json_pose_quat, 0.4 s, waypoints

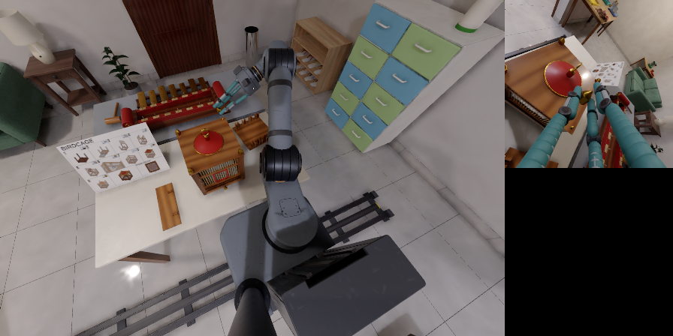R 633 23 408, -4 87 -50, -2 50 87, 29. Base. Camera 1 141 963, 45 -20 -87, -41 -91 0
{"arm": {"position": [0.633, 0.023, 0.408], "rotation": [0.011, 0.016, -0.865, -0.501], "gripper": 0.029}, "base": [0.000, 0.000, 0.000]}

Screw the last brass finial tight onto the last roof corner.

{"arm": {"position": [0.632, 0.025, 0.355], "gripper": 0.027}}
